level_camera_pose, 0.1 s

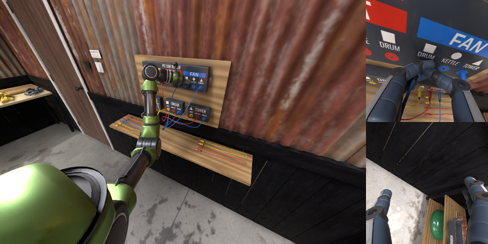R 378 778 110, 61 47 64, 67 -74 -9, 126, tips 0 -75 146, 12 74 147, -12 74 147. L 19 226 719, 48 48 73, 88 -21 -43, 0, tips 0 -1 139, 12 4 141, -12 -4 143. Base. Head 27 34. Camera 1515, 0 57 82, 100 0 0
R595694277561547564567426491126t500500500i500500500m500500500 L505556430548548573588479457000t500500500i500500500m500500500 B500500500 E500500

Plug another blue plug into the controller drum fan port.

R595694278 L504557430548548573588479457000t500480487i500515491m500519489
